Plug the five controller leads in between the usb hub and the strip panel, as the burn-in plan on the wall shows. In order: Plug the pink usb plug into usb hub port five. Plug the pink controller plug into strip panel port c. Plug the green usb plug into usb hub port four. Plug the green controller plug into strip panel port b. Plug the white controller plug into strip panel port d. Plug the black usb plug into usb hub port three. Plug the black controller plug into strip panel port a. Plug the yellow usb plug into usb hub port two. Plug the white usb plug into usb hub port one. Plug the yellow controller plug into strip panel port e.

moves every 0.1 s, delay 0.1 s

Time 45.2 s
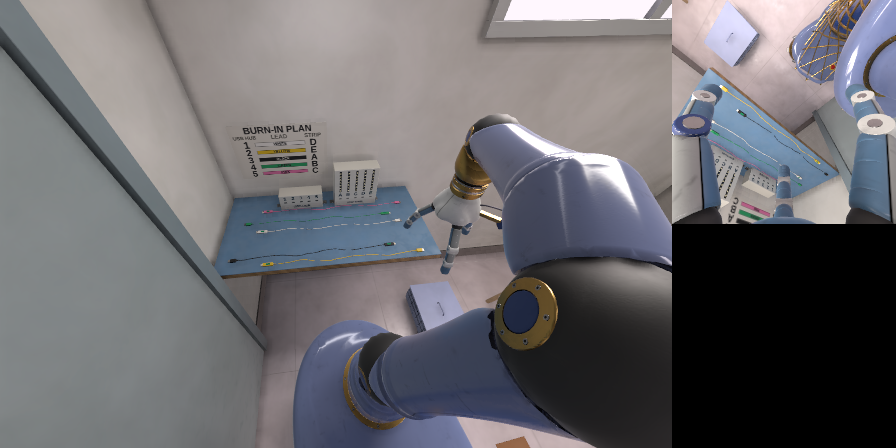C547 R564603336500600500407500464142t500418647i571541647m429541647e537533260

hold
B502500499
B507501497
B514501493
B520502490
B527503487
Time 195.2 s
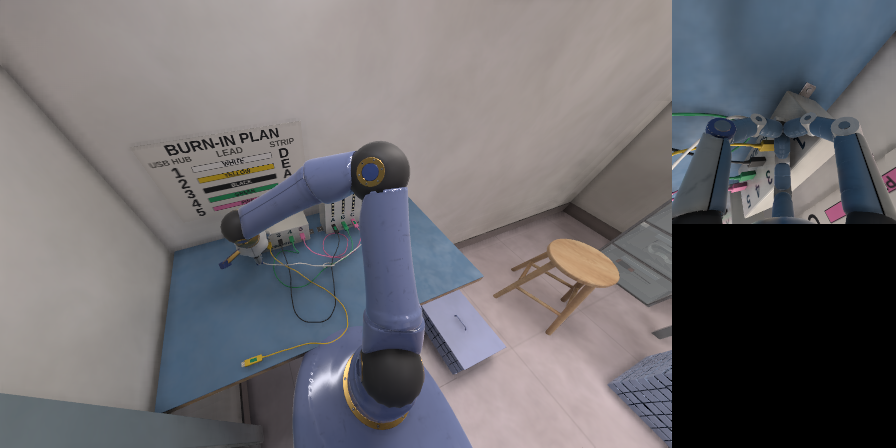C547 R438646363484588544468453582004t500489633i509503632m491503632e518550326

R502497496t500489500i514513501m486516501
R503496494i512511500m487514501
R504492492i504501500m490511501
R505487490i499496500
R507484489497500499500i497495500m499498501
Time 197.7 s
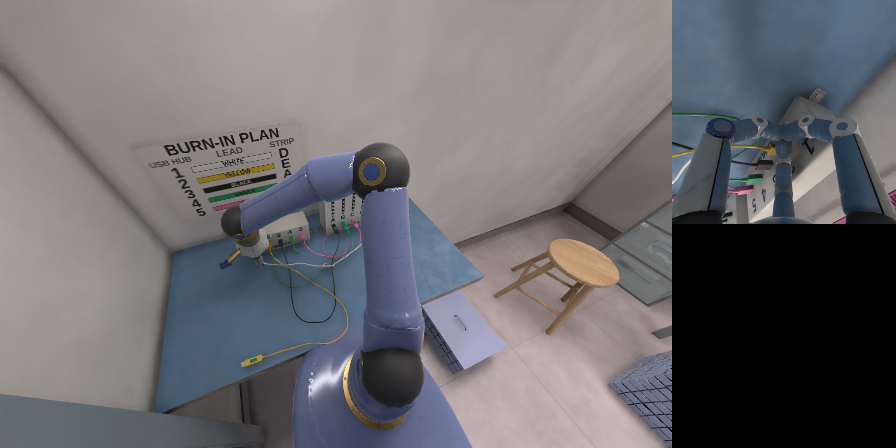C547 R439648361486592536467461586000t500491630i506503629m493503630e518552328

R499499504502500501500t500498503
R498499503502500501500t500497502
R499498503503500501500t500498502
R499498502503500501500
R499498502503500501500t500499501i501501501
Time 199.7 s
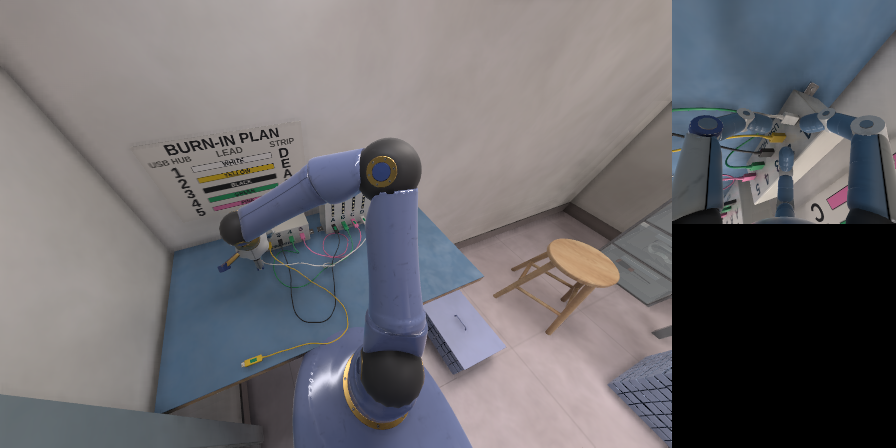C547 R440642358484589543468454583036t500477633i521514633m475517633e520547322

R509481490489500496500i499498500
R509482490489500495500
R506487493492500496500
R502494497
hold
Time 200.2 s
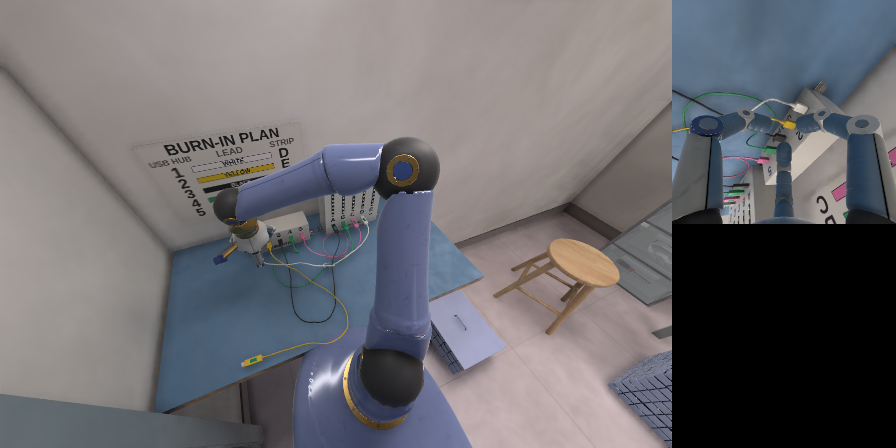C547 R444634353489595529466469589030t500477633i520511633m480512632e526546321

hold
R498506503501500501500t500502500i497499500m503498500
R495513507503500501500t500508500i492496500m507496500
R492519510504500502500t500511500i490495500m510494500
R491521511505500502500t500501498i497498498m503498498
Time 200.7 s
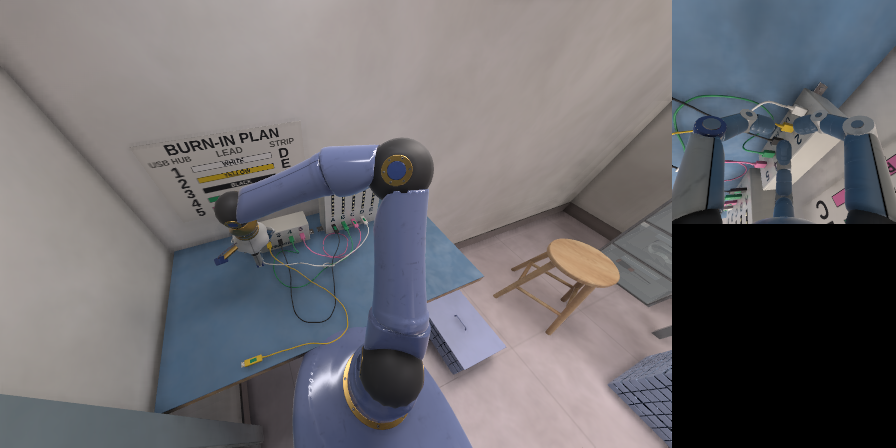C547 R442637355489594531466467588020t500482633i515509633m484509633e525547323

R493520510504500502500t500507494i488493491m512493491
R494518509503500502500t500503500i497498500m503498500
R496514507t500502502
R498509505t500501503
R499505504t500505497i492496495m508496495
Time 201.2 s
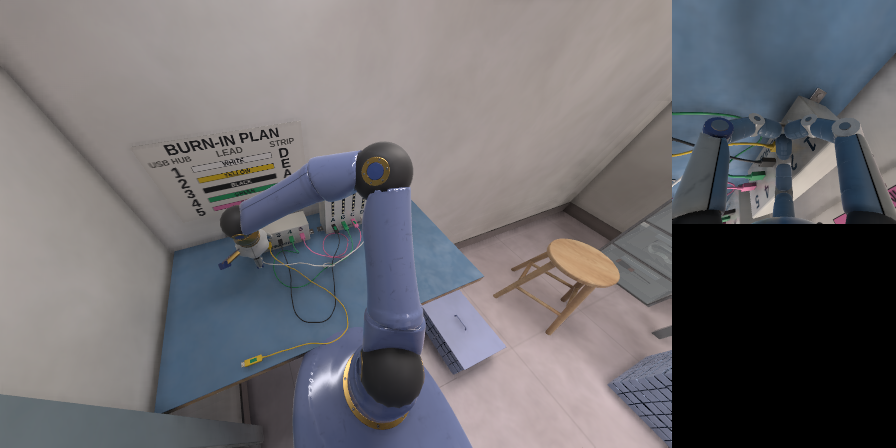C547 R439647360486592536467461586005t500488632i509505632m491505632e519551327

R498502504t500501501i501501501m500500501
R498501504
R498500504
R498499504501500500500t500499501
R499499504502500501500
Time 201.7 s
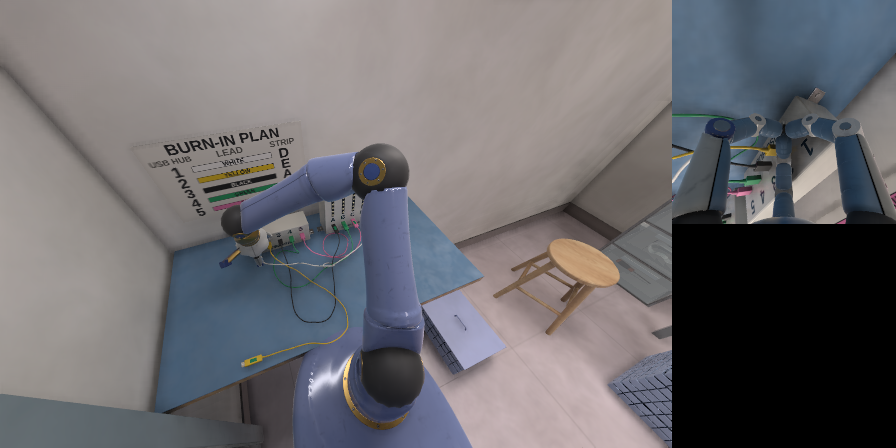C547 R438648362486592536467461586005t500489633i509506633m491505633e518552329

hold
R500500501501500500500
Rt500502499
hold
Rt500503498
R500499502501500501500
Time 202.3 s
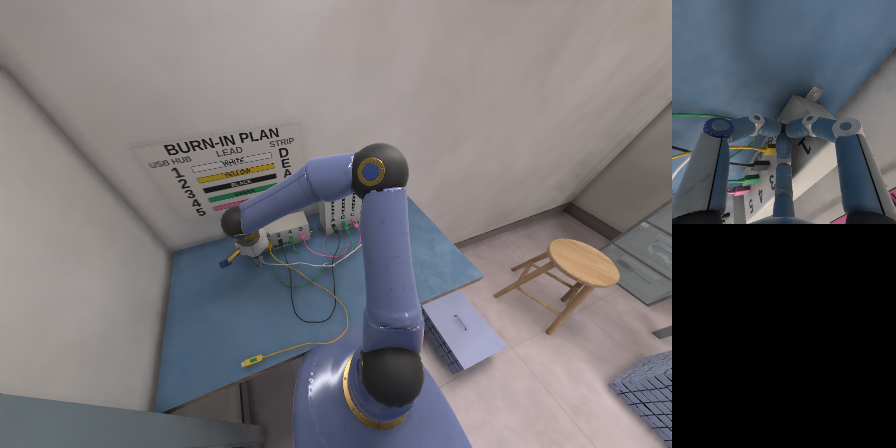C547 R438648362486591538467459585007t500487634i510506633m491505633e518552328

R500498502502500501500
R499497503503500501500t500504498
R499498503503500501500
R499498503503500501500t500505497
R500498503503500501500t500506496
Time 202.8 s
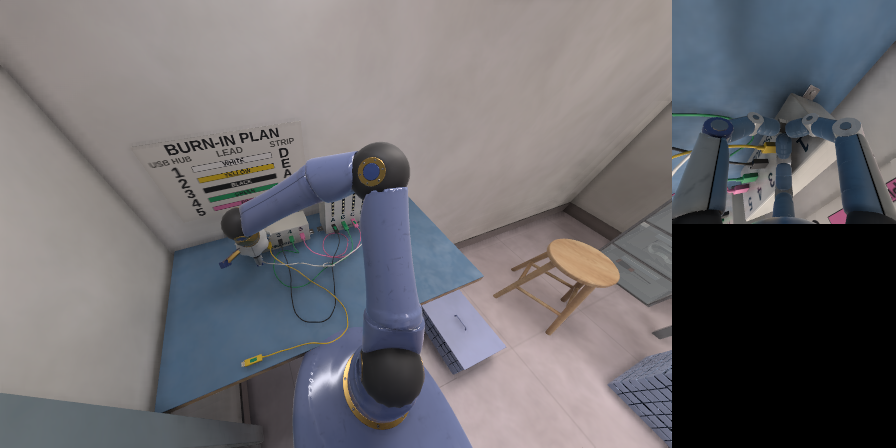C547 R438647363484590541468456584007t500486634i510505633m491505633e518551327

R499498503503500501500t500507496
hold
Rt500508495
R500500504
Rt500508495
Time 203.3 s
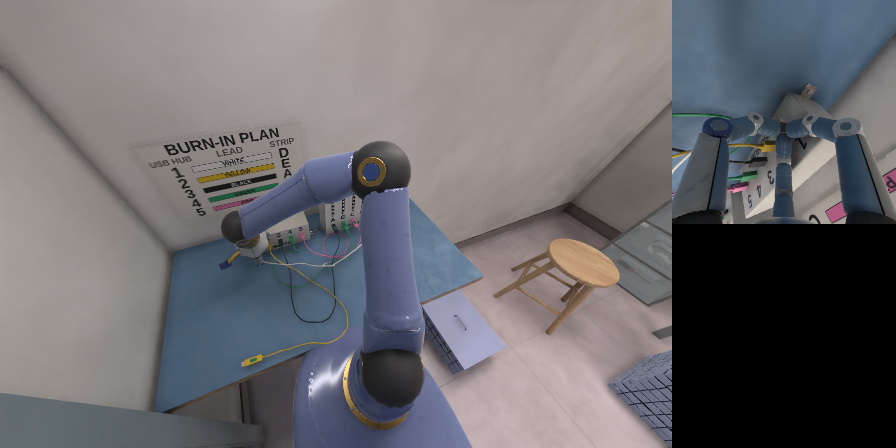C547 R438646363484588544468453582007t500487634i510506633m491505633e518550326

Rt500508495
R500500503t500506495i503501500m497502500
R501499501t500499496i507504500m492505500
R502499498t500494497i510505500m490506500
R503498493t500489500i510507501m490507501
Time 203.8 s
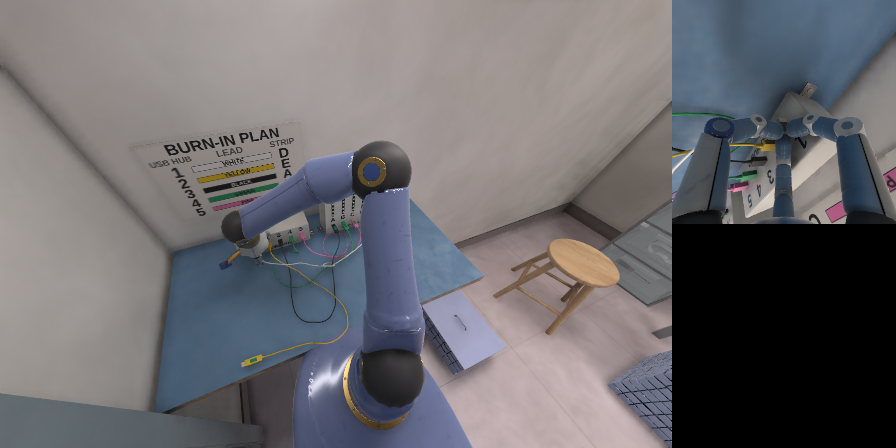C547 R438646362483588544468453582011t500489629i513507632m487506632e518549325

R504495491t500491502i506504500m492506500
R504490490t500495503i502502500m497502500
R505486489499500499500m501500500
R507483489495500498500i499500500
R509481490491501497500m501499500
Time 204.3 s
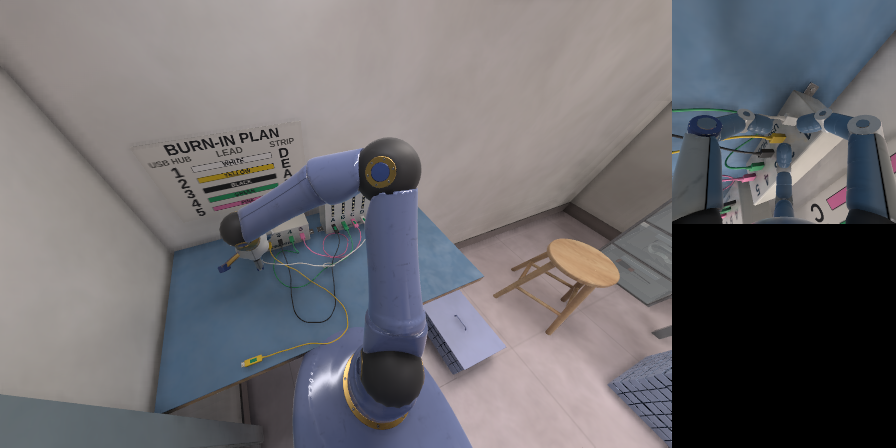C547 R440642358484588544468453582031t500478632i521512633m479512632e520546321

R509481491489501496500
R508483491490500496500
R505490494493500497500
hold
hold
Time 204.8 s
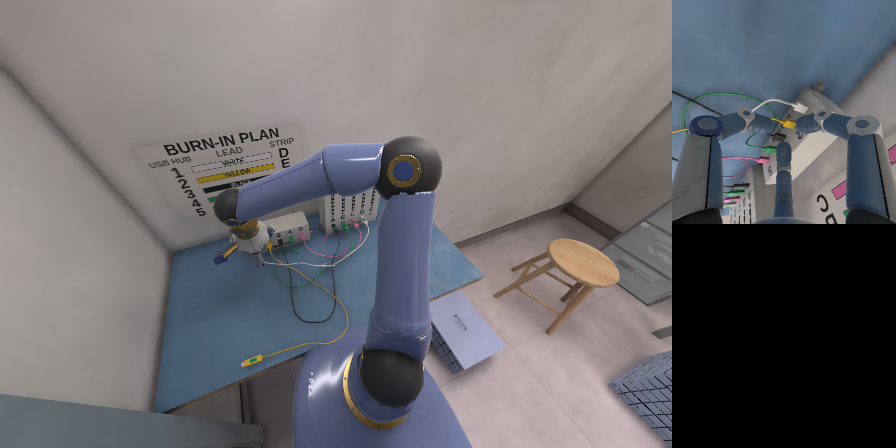C547 R444633353489595530466468589029t500478632i520512633m480511632e526546320

hold
hold
R502500489499492498500
R505500478499484497500
R506500473498482497500
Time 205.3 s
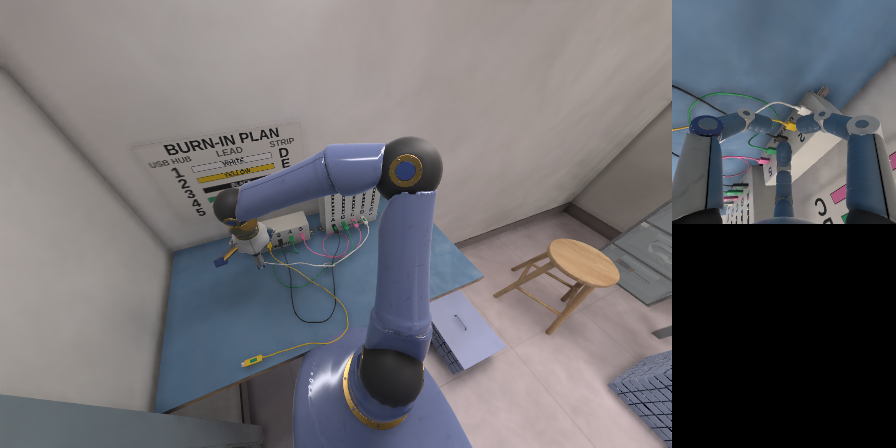C547 R445634349489596527459470586029t500478632i520512633m480511632e527546321

R506501473498482496500
R506501473498481495500
R506500472498481496500
R506500472498481496500
R506500473498481496500
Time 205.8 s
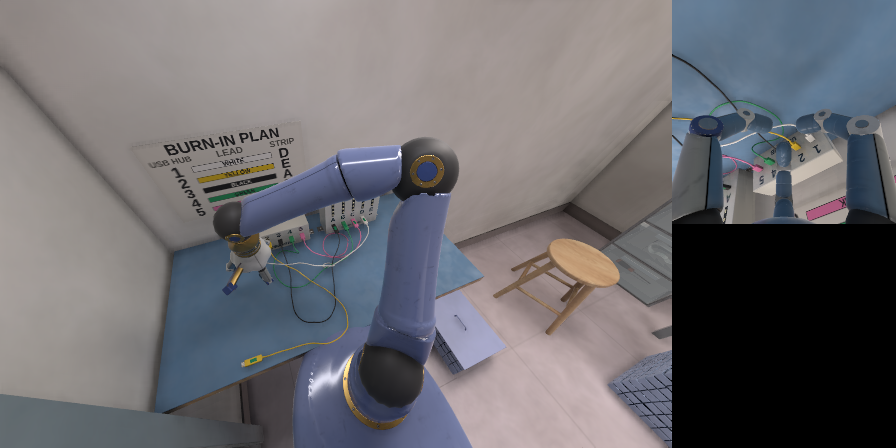C547 R448634334487597520430476567029t500478632i520512633m480511632e532546320

R505500473497481496500
R505500473497481495500
R506500473498481495500e501507510
R506500472498481496500e500508511
R506500473497482496500e498507510
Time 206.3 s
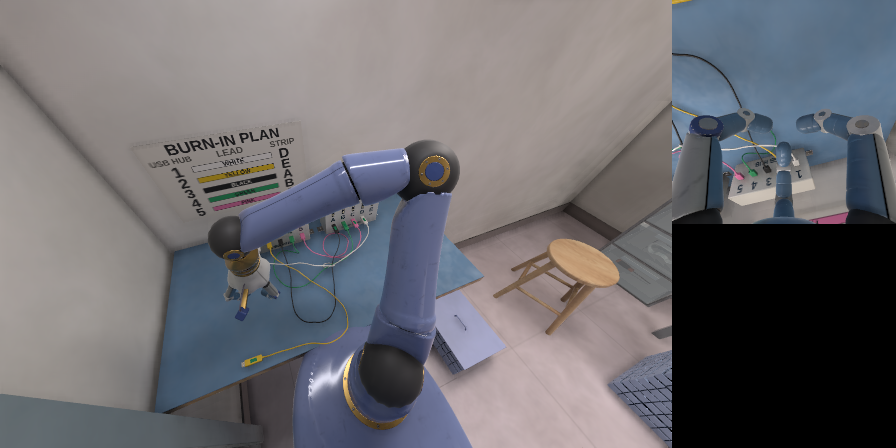C547 R450634319489599513409485539029t500478632i520512633m480511632e534548323

R505501473498482496500e496506509
R505502473498481496500e493506508
R506503473498481495500e491507508
R505503473498481496500e489507508
R505505473497481496500e487506508
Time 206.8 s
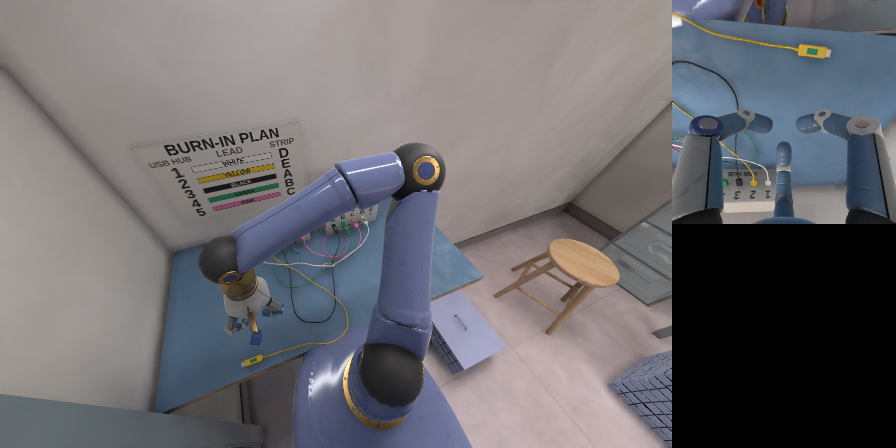C547 R453635304493600506400493505029t500478632i520512633m480511632e532551327

R505506473497482496500e485505507
R505508474498482496500e483506506
R505508477498483496500e483506506
R504507481498486497500e485505505
R502504489499492498500
